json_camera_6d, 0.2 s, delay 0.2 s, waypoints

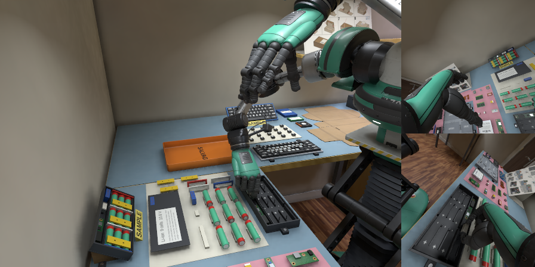R 156 182 802, 5 89 46, 20 44 -87, 15, tips 15 27 124, 15 68 125, 6 45 65, -10 42 58, -22 41 52. L 130 -81 467, 3 91 41, 90 -20 39, 96, tips 15 12 123, 21 -106 124, 4 -106 125, -13 -107 122, -28 -104 102. Base. Camera 531, -3 -91 -41
{"right": {"position": [0.156, 0.182, 0.802], "rotation": [0.978, -0.140, 0.154, 0.201, 0.442, -0.874], "gripper": 0.015, "thumb": [0.015, 0.027, 0.124], "index": [0.015, 0.068, 0.125], "middle": [0.006, 0.045, 0.065], "ring": [-0.010, 0.042, 0.058], "little": [-0.022, 0.041, 0.052]}, "left": {"position": [0.130, -0.081, 0.467], "rotation": [-0.437, -0.360, 0.824, 0.899, -0.201, 0.389], "gripper": 0.096, "thumb": [0.015, 0.012, 0.123], "index": [0.021, -0.106, 0.124], "middle": [0.004, -0.106, 0.125], "ring": [-0.013, -0.107, 0.122], "little": [-0.028, -0.104, 0.102]}, "base": [0.000, 0.000, 0.000]}

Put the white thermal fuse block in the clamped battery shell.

{"right": {"position": [0.156, 0.191, 0.805], "rotation": [0.978, -0.139, 0.157, 0.203, 0.440, -0.875], "gripper": 0.000, "thumb": [0.016, 0.033, 0.123], "index": [0.016, 0.062, 0.124], "middle": [0.006, 0.043, 0.066], "ring": [-0.010, 0.042, 0.057], "little": [-0.021, 0.041, 0.052]}, "left": {"position": [0.129, -0.081, 0.466], "rotation": [-0.438, -0.360, 0.824, 0.898, -0.202, 0.390], "gripper": 0.096, "thumb": [0.015, 0.012, 0.123], "index": [0.021, -0.106, 0.124], "middle": [0.004, -0.106, 0.125], "ring": [-0.013, -0.107, 0.122], "little": [-0.028, -0.104, 0.102]}, "base": [0.000, 0.000, 0.000]}
